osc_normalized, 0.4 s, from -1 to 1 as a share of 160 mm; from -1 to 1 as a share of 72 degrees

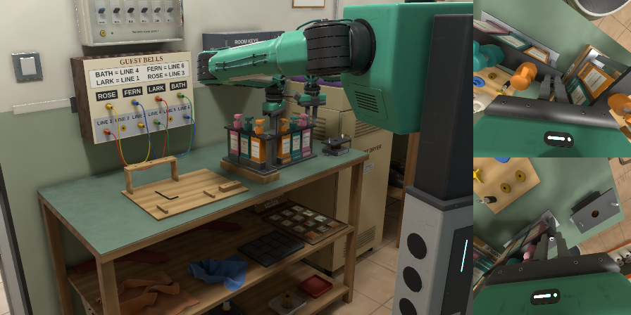R 704 -95 153, 0 0 -100, -12 -99 0, 18. L 628 116 154, 0 -1 -100, -61 79 -1, 9. Base. Camera -809 821 594, 88 -33 -32, -36 -93 -2

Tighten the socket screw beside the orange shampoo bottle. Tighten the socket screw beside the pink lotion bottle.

[0.003, -0.002, 0.006, 0.001, 0.004, 0.693, 0.68, -0.001, 0.003, -0.001, 0.000, -0.004, -0.668, 1.00, 0.000, 0.000, 0.000]
